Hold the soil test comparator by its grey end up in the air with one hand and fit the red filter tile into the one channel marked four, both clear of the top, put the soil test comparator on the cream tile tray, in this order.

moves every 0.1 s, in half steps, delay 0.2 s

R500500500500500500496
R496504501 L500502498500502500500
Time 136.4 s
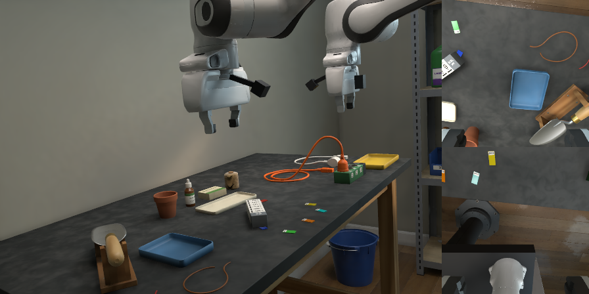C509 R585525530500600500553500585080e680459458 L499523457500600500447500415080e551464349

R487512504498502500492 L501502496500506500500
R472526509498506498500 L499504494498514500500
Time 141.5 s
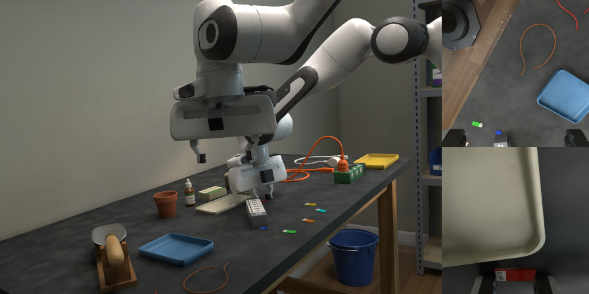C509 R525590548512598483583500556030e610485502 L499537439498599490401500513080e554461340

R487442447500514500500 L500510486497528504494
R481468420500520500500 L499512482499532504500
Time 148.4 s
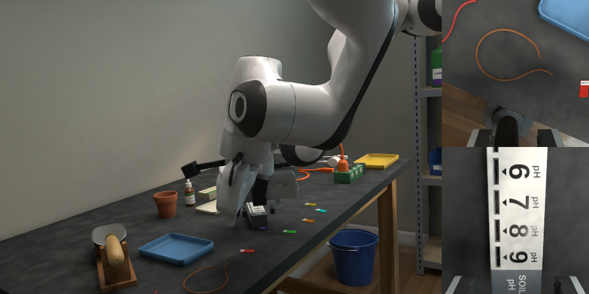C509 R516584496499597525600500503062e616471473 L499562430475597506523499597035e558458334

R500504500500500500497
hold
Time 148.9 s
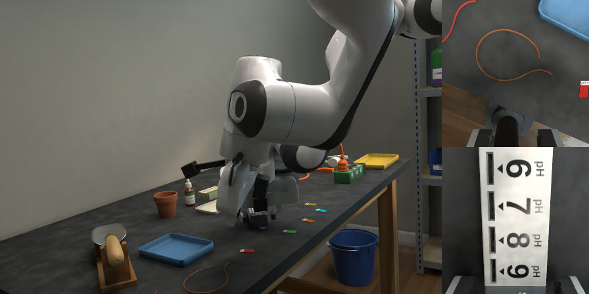C509 R516587497499597525600500503062e614472473 L499562430475597506523499597035e558458334

R500500500500500500460
hold
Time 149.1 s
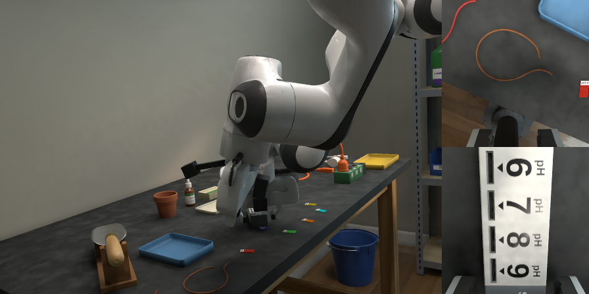C509 R516587497499597524600500503062e614472473 L499562430475597506523499597035e558458334

R500500500500500500460
R500500500500500500490
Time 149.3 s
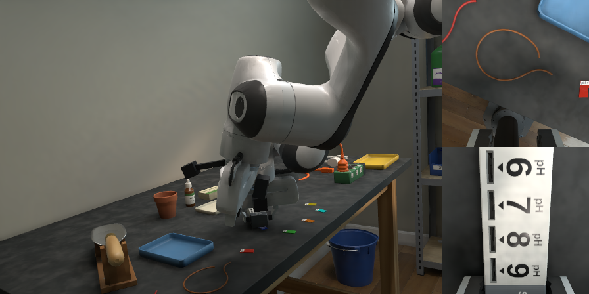C509 R516587496499597524600500503040e614472473 L499562430475597506523499597035e558458334

R500500500500500500490
R500500500500500500490
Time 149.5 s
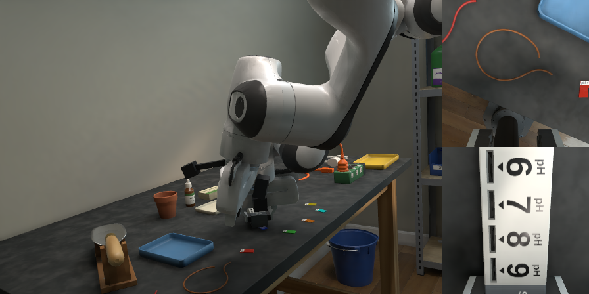C509 R516587497499597525600500503040e614472473 L499562430475597506523499597035e558458334

hold
hold
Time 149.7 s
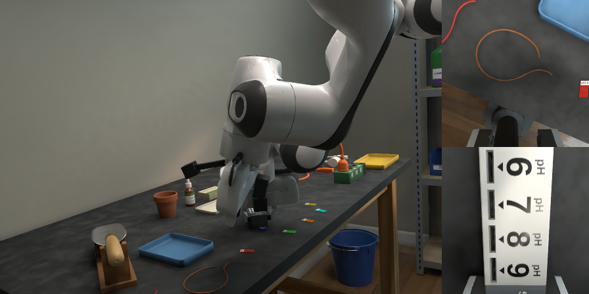C509 R516587497499597525600500503040e614472473 L499562430475597506523499597035e558458334

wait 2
R500488500
R500472502
R501450506500492502500
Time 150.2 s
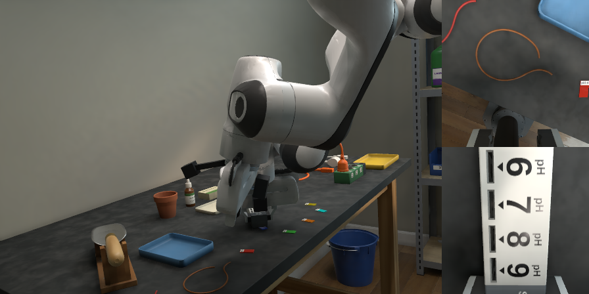C509 R516587497499597525600500503040e614472473 L499562430475597506523499597035e558458334

R502440511497484506500 L500500502
R504454515495476507500 L501504508
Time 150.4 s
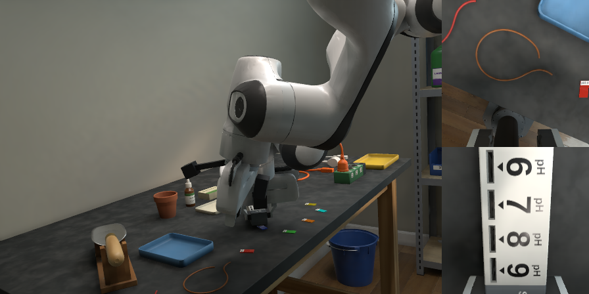C509 R516584497499597524600500503040e616471473 L499562430475597506523499597035e558458334

R504476521492470509500 L501510518
R504488521492466509500 L502522537
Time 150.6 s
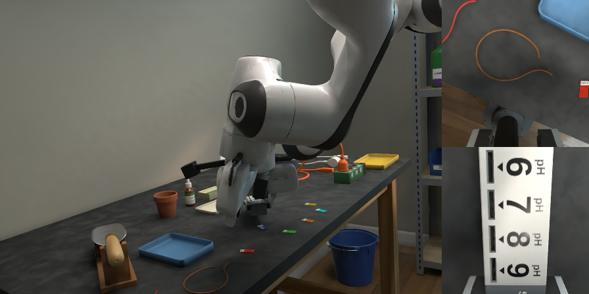C509 R516578498496597523600502510040e620469474 L499562430475597506523499597035e558458334

R504486523492466511500 L505530554
R504486521492468509500 L506538568
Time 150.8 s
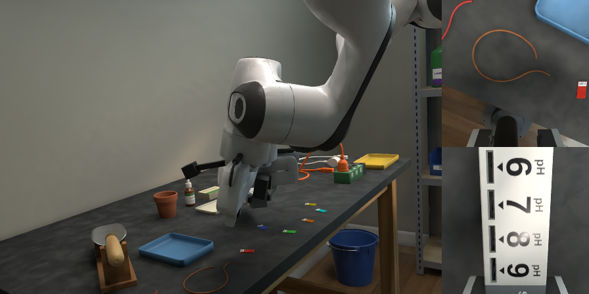C509 R517575500490598520598505521040e623467475 L499563432476597506523499597035e557459335

R506488521492468509500 L507544576
R504486521492468511500 L508546581
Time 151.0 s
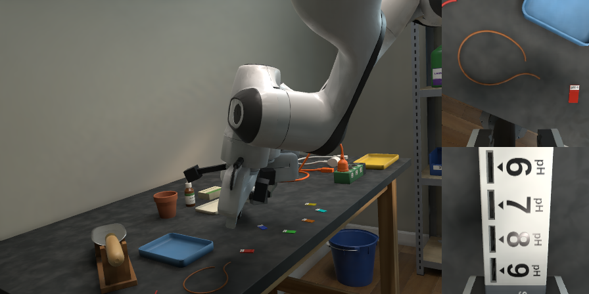C509 R517573502484598515593510534040e625466477 L500566438476597506523499597035e554461341

R506486521492468509500 L507544576
R504486521494468509500 L504544560
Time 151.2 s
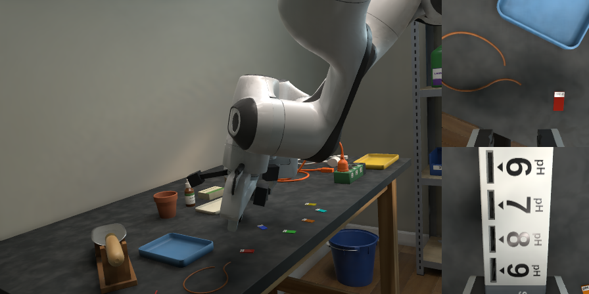C509 R518572504479597509588515545040e627465478 L500571446476597506522500597035e551464348

R504486521494468509500 L503542539
R506484521492468509500 L501534518
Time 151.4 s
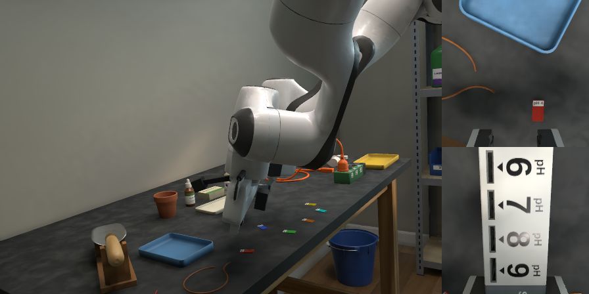C509 R518571507475597503581519556040e629464479 L501576454476597506522500597035e547469355

R506484521492466511500 L501524506
R507486519492466511500 L500512502
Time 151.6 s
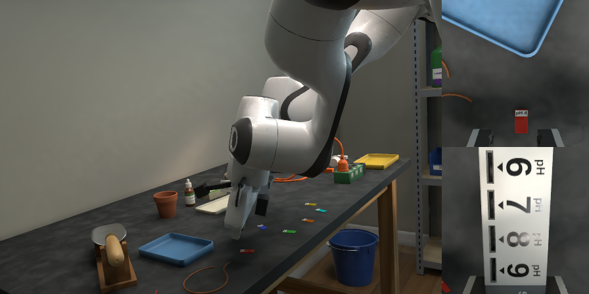C509 R519569509471596498572523565040e630464480 L501581459476597506522500597035e545472360

R507486519492466509500
R506486521492468509500
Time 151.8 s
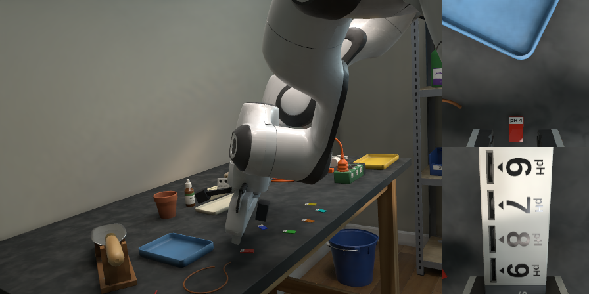C509 R520567511468594491562529573040e631463482 L501584460475597506522500597035e545473362

R504484521492468509500
R507488519492470509500
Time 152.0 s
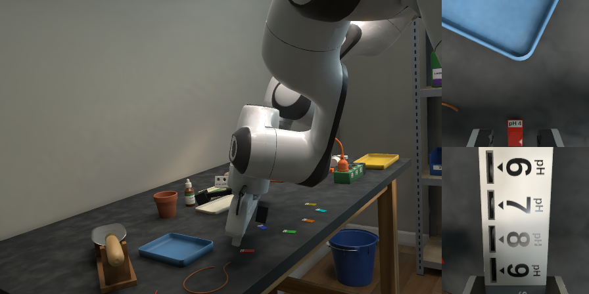C509 R520566514466593483551533580040e632463483 L501584460475597506523499597035e545474362

R505488517494472509500
R504492511497480506500
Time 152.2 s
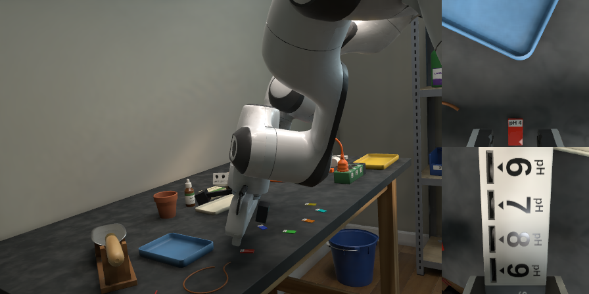C509 R521564516465591476539537584040e633463484 L501584460475597506523499597035e545474362

R503494509498488502500
hold
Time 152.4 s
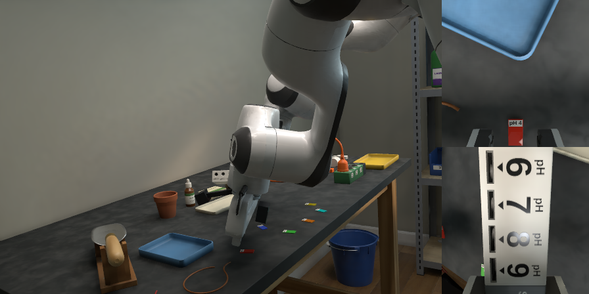C509 R522563518465589471528540587040e633464486 L501584460475597506523499597035e545474362

hold
R500500500500500502500
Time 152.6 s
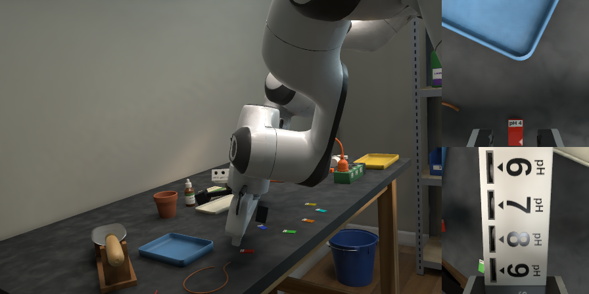C509 R522563518466588468523541588040e633464486 L501584460475597506523499597035e545474362

hold
hold
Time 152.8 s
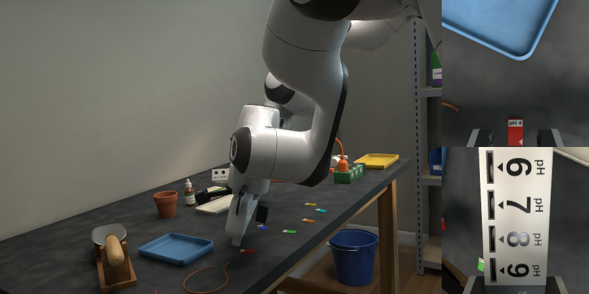C509 R522563519466588468523541588040e633464487 L501584460475597506523499597035e545474362

L500508500500500500490
L500518502
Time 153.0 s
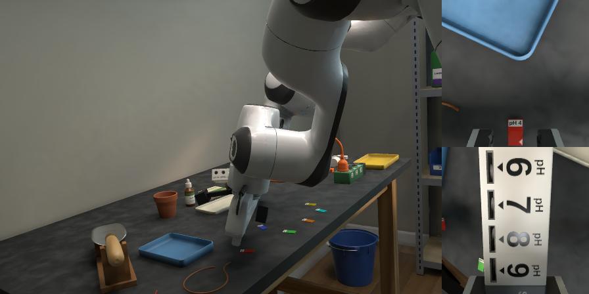C509 R522563519466588467523541588040e633464487 L501584460475597506523499597035e545474362

L502524502
L500524502
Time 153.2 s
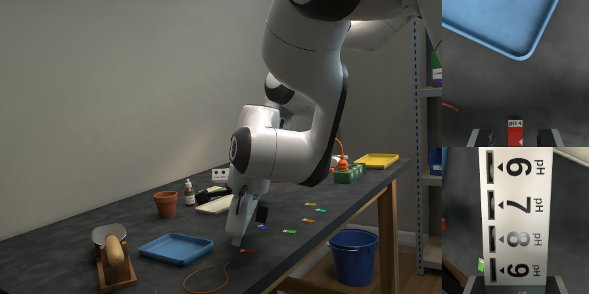C509 R522563519466588467523541588040e633464487 L501585460475597507523499597035e544474362

L500520502
L500514500
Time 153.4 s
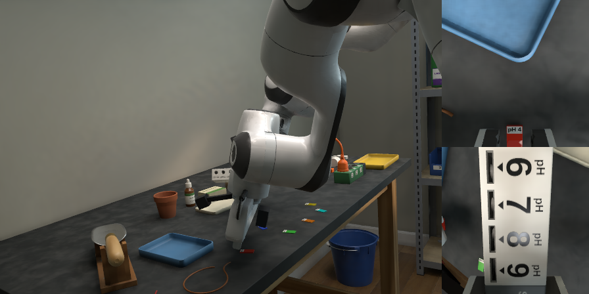C509 R522563519466588467523541588040e633464487 L501587460475597506523499597025e544475363

L500508500
hold
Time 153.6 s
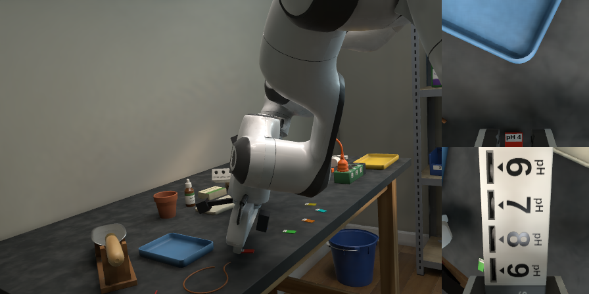C509 R522563519466588468523541588040e633464487 L501590461475597506523499597025e543476365

L500502500500500500487
hold
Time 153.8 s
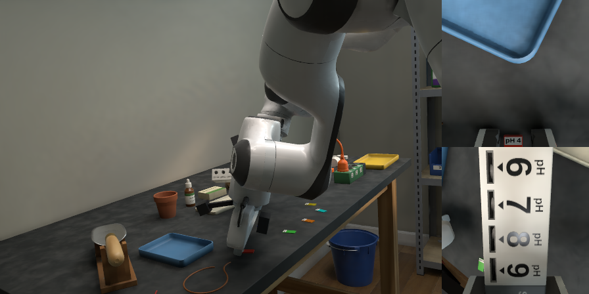C509 R522563519466588468523541588040e633464487 L502590461475597506523499597025e543476365

hold
hold
L500502500500500500496
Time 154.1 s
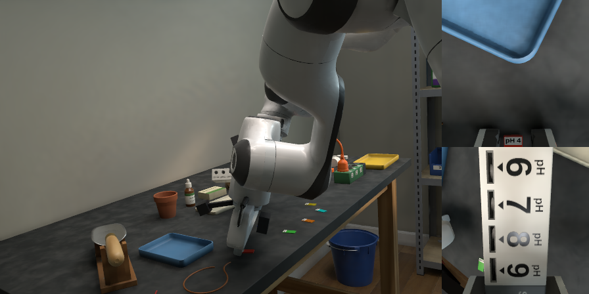C509 R522563519466588467523541588040e633464487 L502590460475597506523500597024e543476365

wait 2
R500498502498496500500 L500490500
R501498504496490499500 L500476502500500502500
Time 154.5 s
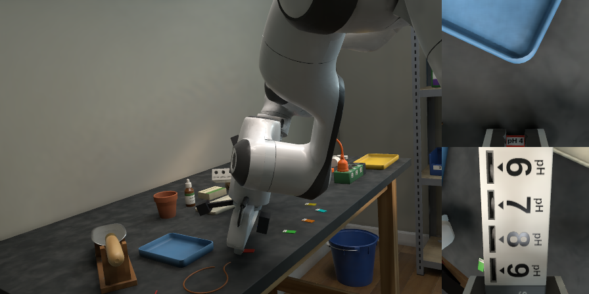C509 R522563519466588467523541588040e633464487 L502590461475597506523499597015e543476365

R506498511494482499500 L500450510501502504500
R507498516492476499500 L502432521505506509500
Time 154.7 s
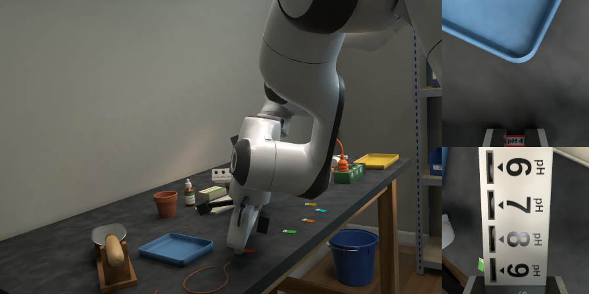C509 R522562519466588467522542588040e633464487 L502590461475597506523499597015e543476365

R507496517489470496500 L505424541509512516500
R507496519489468496500 L508432558510516522500
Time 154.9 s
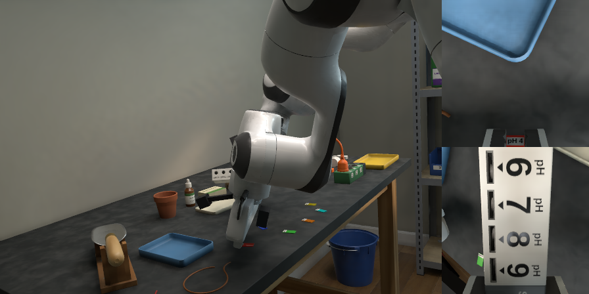C509 R522562520469588463516543589040e632465488 L502585461474596507523499597015e545474363

R508496522488466498500 L508436568512516526500
R508496522488466498500 L508436568516518527500
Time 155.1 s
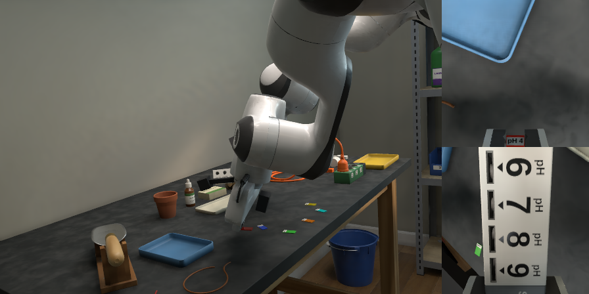C509 R523562522475586456506547588040e630466491 L502576465469594511528497596015e547472361

R508496524487468496500 L508436568516518527500
R508498522487468496500 L508438568516518527500
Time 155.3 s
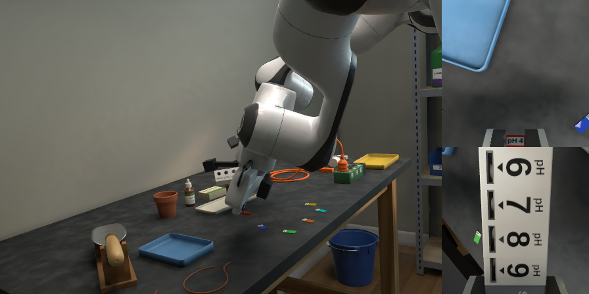C509 R524562524482585450495550586040e628468495 L503569473461590517534497594015e549472362

R510498524489466496500 L510438569516518527500
R507496519489466496500 L510438569516518527500
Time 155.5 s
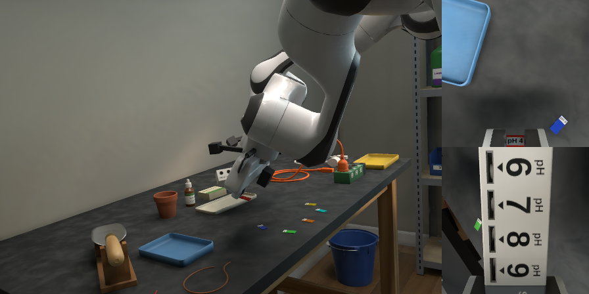C509 R525561526490582444485554583040e625471498 L504562480454585525541495591015e550473363

R507496519489466496500 L508436568516518527500
R508496522487466496500 L510436569516520527500
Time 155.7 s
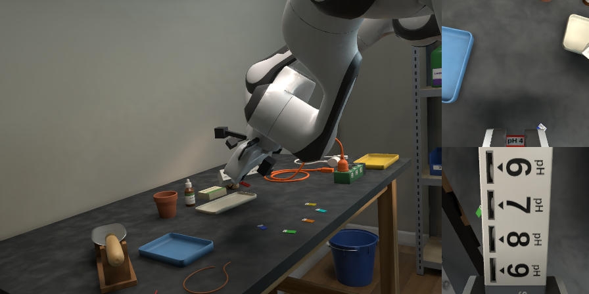C509 R526561529498580440475558578040e623475502 L505555488447578533547495588015e552474365

R508496522487466496500 L510438569515520529500
R508496522489468496500 L510442569516518527500
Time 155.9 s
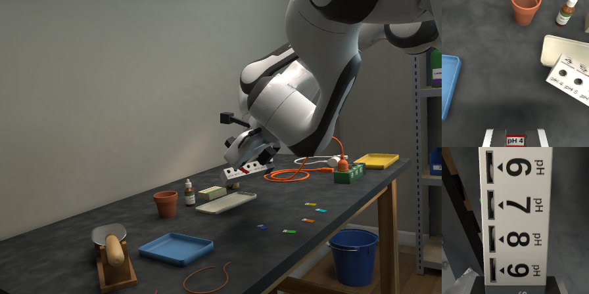C509 R527560531507577437466561571040e619479506 L506548496442571541554495584015e553475367

R509498520489470496500 L506468568512514522500
R507498516490472496500 L501494563509510516500
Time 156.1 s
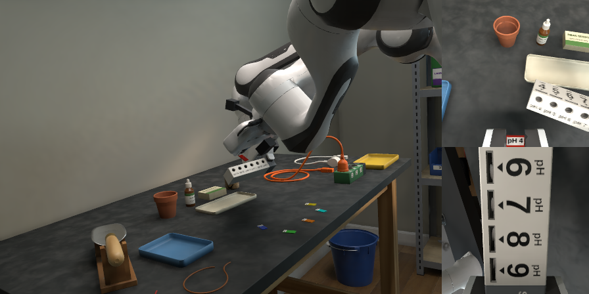C509 R528560534517574435458565563040e616484510 L507541503439562549561497580015e554477369

R504500511492480497500 L496518546507506509500
R501498504494488497500 L496520524
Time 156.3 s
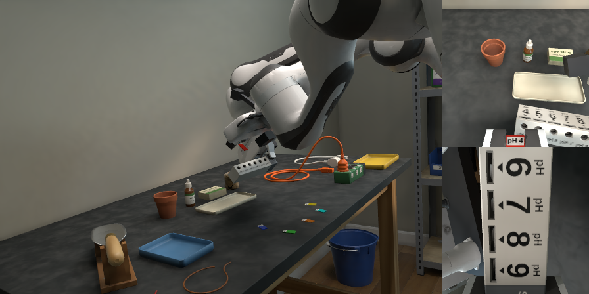C509 R529559536525571434452568556040e613489513 L508536511437554555565499576015e554480373

R500498502498494500500 L498512510
hold
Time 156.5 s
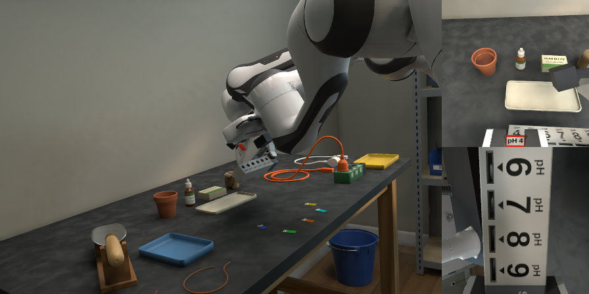C509 R530559537531569435449570549040e611494514 L508538516436551558567500575015e554484377

hold
hold
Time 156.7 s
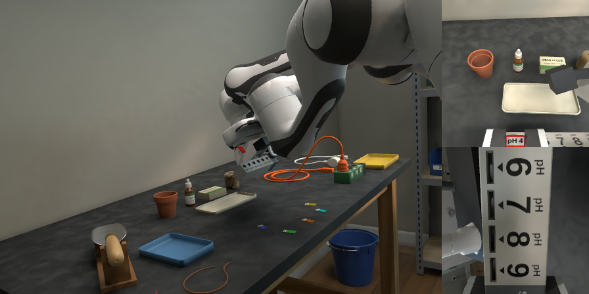C509 R530559538533568435448571548040e610495515 L507540518436550558567499574015e553486378

L496508501
L491516507
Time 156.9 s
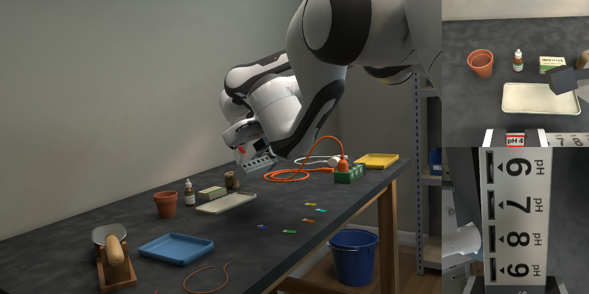C509 R530559538533568435448571548040e610495515 L507540517436550558567499574015e553486378

L484526511498498498500
L482530511
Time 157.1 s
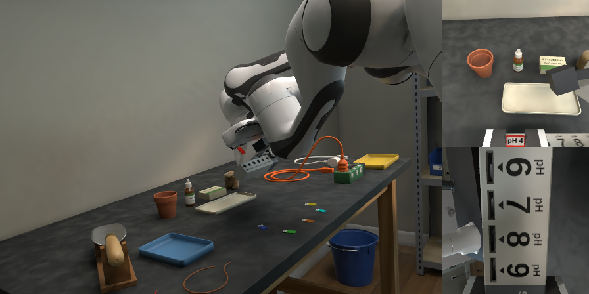C509 R530559538533568435448571548040e610495515 L507541518436550558567499574015e553486379

L489526506
L498518500
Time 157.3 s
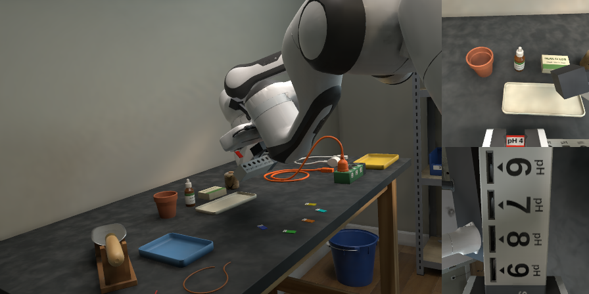C509 R530559538533568435448571548040e610495515 L505544519436551557566499575015e552489380

L502508498
hold
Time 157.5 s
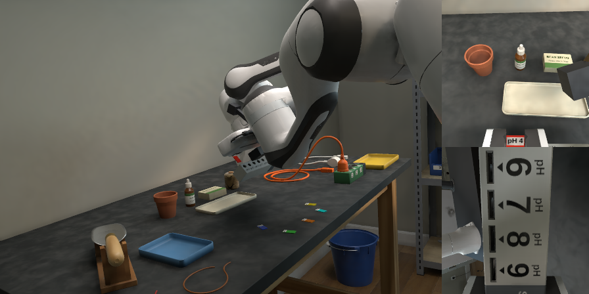C509 R530559538533568435448571548040e610495515 L504546520436551557566499575015e551491382

hold
hold
